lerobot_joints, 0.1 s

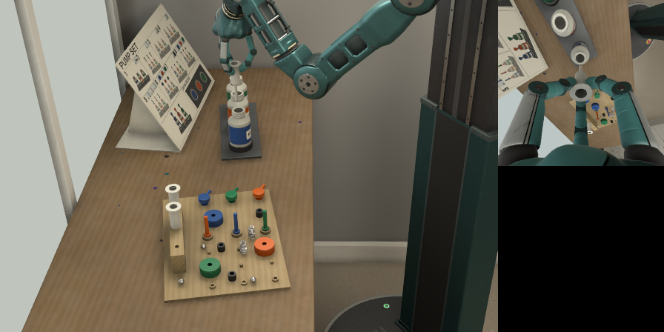R joints 59 36 109 -18 -107 -163, 295 -420 259, 1 0 -100, -6 100 0, 18, tips 0 -17 152, 15 9 151, -15 9 151. Torso joints 778. Base. Camera 1084 1072 1094, -40 -73 -56, -86 51 -5
{"j1.pos": 59.0, "j2.pos": 35.8, "j3.pos": 108.8, "j4.pos": -17.9, "j5.pos": -107.3, "j6.pos": -163.4, "grip.pos": 12, "thumb_x.pos": 0.0, "thumb_y.pos": -17.2, "thumb_z.pos": 151.5, "index_x.pos": 14.8, "index_y.pos": 8.6, "index_z.pos": 151.4, "middle_x.pos": -14.9, "middle_y.pos": 8.6, "middle_z.pos": 151.4, "t1.pos": 778.4, "forward.pos": 0.0, "left.pos": 0.0, "turn_left.pos": 0.0}

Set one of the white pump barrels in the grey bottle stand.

{"j1.pos": 60.3, "j2.pos": 35.2, "j3.pos": 107.7, "j4.pos": -17.0, "j5.pos": -105.2, "j6.pos": -163.7, "grip.pos": 2, "thumb_x.pos": 0.0, "thumb_y.pos": -5.8, "thumb_z.pos": 146.5, "index_x.pos": 0.8, "index_y.pos": -0.3, "index_z.pos": 143.7, "middle_x.pos": -0.8, "middle_y.pos": -0.3, "middle_z.pos": 143.7, "t1.pos": 778.4, "forward.pos": 0.0, "left.pos": 0.0, "turn_left.pos": 0.0}
